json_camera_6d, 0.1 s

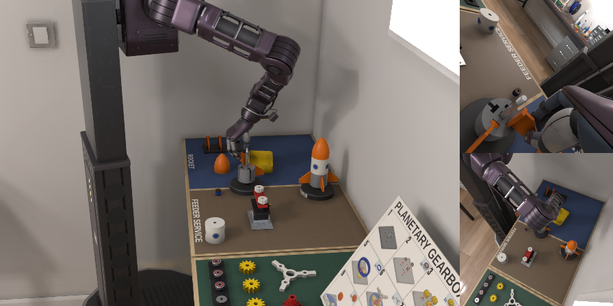R 31 7 1772, 8 88 47, -89 27 -36, 0, tips 13 33 104, 19 45 105, 6 45 105, -9 36 47, -18 35 43. Base. Camera 873, 1 -90 -44
{"arm": {"position": [0.031, 0.007, 1.772], "rotation": [0.449, 0.392, -0.803, -0.890, 0.274, -0.364], "gripper": 0.000, "thumb": [0.013, 0.033, 0.104], "index": [0.019, 0.045, 0.105], "middle": [0.006, 0.045, 0.105], "ring": [-0.009, 0.036, 0.047], "little": [-0.018, 0.035, 0.043]}, "base": [0.000, 0.000, 0.000]}

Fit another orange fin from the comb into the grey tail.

{"arm": {"position": [0.030, 0.009, 1.773], "rotation": [0.450, 0.390, -0.803, -0.890, 0.275, -0.365], "gripper": 0.000, "thumb": [0.013, 0.042, 0.100], "index": [0.019, 0.039, 0.103], "middle": [0.005, 0.039, 0.102], "ring": [-0.009, 0.036, 0.047], "little": [-0.018, 0.035, 0.043]}, "base": [0.000, 0.000, 0.000]}
